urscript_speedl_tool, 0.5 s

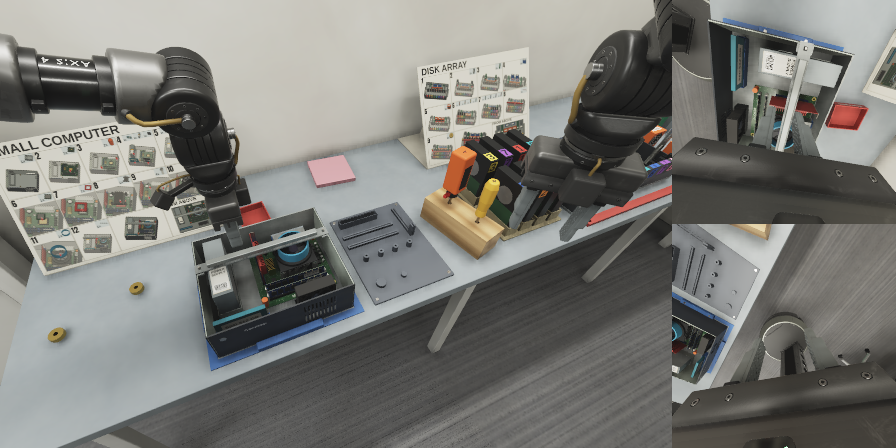R 289 340 316, 0 100 0, 93 0 -36, 56. L -193 469 412, 0 100 0, -36 0 93, 24. Base. Head -3 47. Camera 647, 0 73 68, 100 0 0

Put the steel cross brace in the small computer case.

speedl(in_tool([0.000, 0.000, 0.000, 0.00, 0.00, 0.00]), a=5) # right
rq_move(126) # right
speedl(in_tool([0.190, -0.077, -0.108, 0.00, -0.01, 0.11]), a=5) # left
rq_move(199) # left
set_base([0.000, 0.000, 0.000])
set_head([0.00, 0.00])
